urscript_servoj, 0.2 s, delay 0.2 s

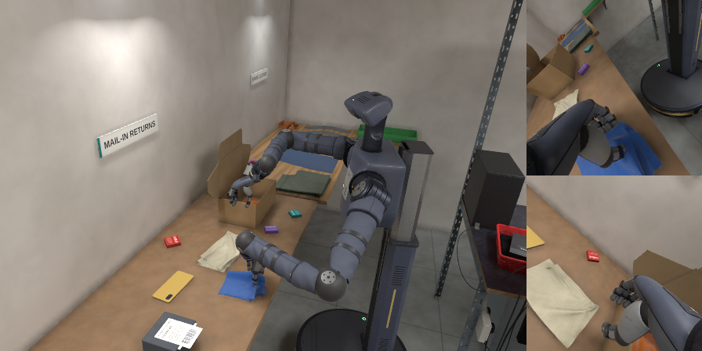R joints 89 23 -90 106 51 -90 91, 547 -29 973, 2 0 -100, 99 -13 2, 40, tips 15 19 124, 21 75 125, 4 74 125, -12 75 121, -27 76 110. L joints 36 56 -44 103 92 -81 -68, 433 251 826, 1 10 -99, 18 98 10, 30, tips 15 -24 124, 21 -69 126, 4 -70 125, -13 -70 121, -27 -72 109. Torso joints 674. Base. Camera 305 1367 1742, 10 -91 -41, -99 -12 3
servoj([1.5529, 0.4005, -1.5769, 1.8553, 0.8865, -1.5764, 1.5879]) # right
rq_move(148) # right
set_thumb([0.015, 0.019, 0.124]) # right
set_index([0.021, 0.075, 0.125]) # right
set_middle([0.004, 0.074, 0.125]) # right
set_ring([-0.012, 0.075, 0.121]) # right
set_little([-0.027, 0.076, 0.110]) # right
servoj([0.6271, 0.9748, -0.7736, 1.7901, 1.5988, -1.4079, -1.1810]) # left
rq_move(174) # left
set_thumb([0.015, -0.024, 0.124]) # left
set_index([0.021, -0.069, 0.126]) # left
set_middle([0.004, -0.070, 0.125]) # left
set_ring([-0.013, -0.070, 0.121]) # left
set_little([-0.027, -0.072, 0.109]) # left
set_torso([0.674])
set_base([0.000, 0.000, 0.0000])

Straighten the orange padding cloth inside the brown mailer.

set_thumb([0.015, 0.020, 0.124]) # right
set_little([-0.027, 0.077, 0.110]) # right
servoj([0.6752, 0.9875, -0.7496, 1.8282, 1.6340, -1.4614, -1.1294]) # left
rq_move(173) # left
set_index([0.021, -0.070, 0.125]) # left
set_ring([-0.013, -0.070, 0.122]) # left
set_little([-0.028, -0.072, 0.109]) # left
